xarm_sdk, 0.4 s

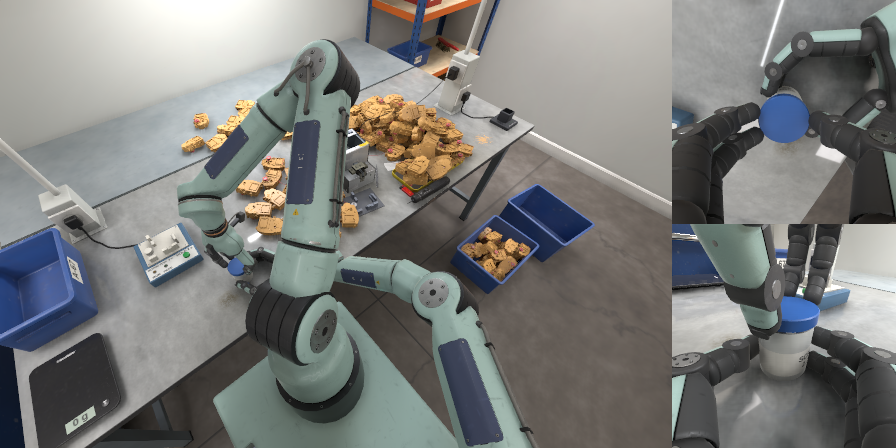R 49 550 28, -74 64 -21, 66 75 0, 49, tips 0 -36 176, 15 36 178, -15 35 178. L 42 556 85, 0 0 -100, 43 -91 0, 52, tips 0 39 177, 15 -35 178, -15 -35 178. Camera 16 58 827, 37 47 -80, 78 -62 0
right.set_servo_cartesian([49.3, 549.9, 27.7, -179.5, -78.0, 138.4])
right.set_gripper_position(272)
right.move_thumb(0.0, -35.8, 175.8)
right.move_index(15.2, 35.7, 177.8)
right.move_middle(-15.2, 35.2, 177.8)
left.set_servo_cartesian([42.0, 556.4, 85.4, -179.9, 0.2, 25.2])
left.set_gripper_position(290)
left.move_thumb(0.0, 39.3, 176.7)
left.move_index(15.2, -35.3, 177.8)
left.move_middle(-15.2, -35.1, 177.8)

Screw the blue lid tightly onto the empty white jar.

right.set_servo_cartesian([49.3, 550.0, 27.6, -179.4, -78.0, 138.3])
right.set_gripper_position(189)
right.move_thumb(0.0, -10.7, 167.5)
right.move_index(15.2, 14.0, 172.0)
right.move_middle(-15.2, 14.3, 172.1)
left.set_servo_cartesian([41.5, 557.0, 75.3, -179.9, 0.2, 25.1])
left.set_gripper_position(207)
left.move_thumb(0.0, 34.4, 176.0)
left.move_index(15.2, -32.3, 177.3)
left.move_middle(-15.2, -32.7, 177.2)
